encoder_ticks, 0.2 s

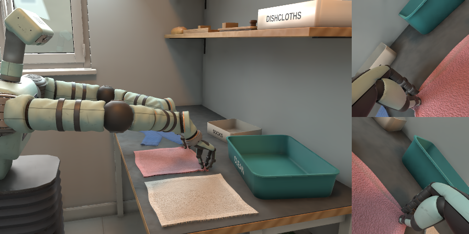R joints 98 35 -90 56 84 -57 71, 732 -116 815, 0 0 -100, 100 -1 0, 0, tips 13 27 105, 18 40 105, 4 41 106. L joints 89 33 -71 56 73 -67 69, 732 113 815, 0 0 -100, -100 0 0, 0, tips 13 -30 105, 18 -42 106, 3 -42 105. Torso joints 159. Base. Camera 346 -1153 1272, 25 94 -24, 97 -25 0
3159,2448,1021,2686,2998,1401,2858,0,13,27,105,18,40,105,4,41,106,3060,2428,1245,2686,2880,1287,2829,0,13,-30,105,18,-42,106,3,-42,105,159,0,0,2048

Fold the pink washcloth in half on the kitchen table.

3156,2445,1021,2680,2998,1404,2853,0,16,60,89,15,19,93,4,30,99,3059,2425,1245,2679,2879,1291,2825,0,17,-64,87,15,-20,94,4,-31,99,158,0,0,2048
